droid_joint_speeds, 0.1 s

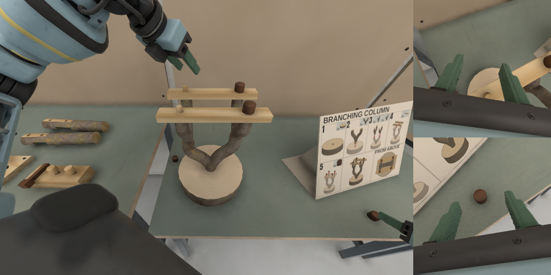R joints 71 70 -49 115 -143 52 48, 585 -372 74, 74 4 -67, 7 -100 2, 66. L joints 146 61 -78 113 -97 85 45, 554 292 393, 67 -9 -74, -14 -99 0, 54. Torso joints 317. Base. Head 29 42. Camera 215 41 504, 65 36 -67, 48 -87 0

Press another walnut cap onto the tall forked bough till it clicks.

[-0.03, -0.35, -0.04, -0.38, -0.20, -0.10, -0.03, 0.56, 0.00, 0.00, 0.00, 0.01, 0.00, 0.00, 0.00, 0.51, 0.000, 0.000, 0.000, 0.00, 0.00, 0.00]
